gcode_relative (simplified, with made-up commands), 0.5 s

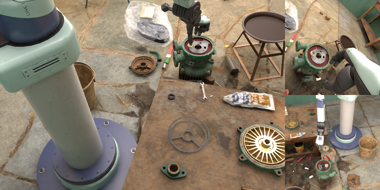R 612 6 453, 3 -3 -100, 93 38 2, 47, tips 15 16 124, 23 78 125, 6 78 125, -10 40 66, -22 39 60. Camera -54 -648 1187, 32 55 -77, 82 -57 -6

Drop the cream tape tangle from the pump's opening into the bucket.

G91 G1 X59.2 Y68.0 Z-64.8 A-0.1 B0.3 C0.4 S47.7
